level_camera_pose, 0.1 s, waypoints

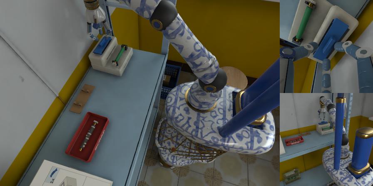R -207 526 661, 1 100 -1, -94 1 34, 37, tips 0 -27 147, 23 13 146, -23 13 146. Base. Camera 715, -2 85 52, 100 2 0
R448631415501600499406501534037t500500500i500500500m500500500 B500500500

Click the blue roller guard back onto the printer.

R444635416501600500406501533038
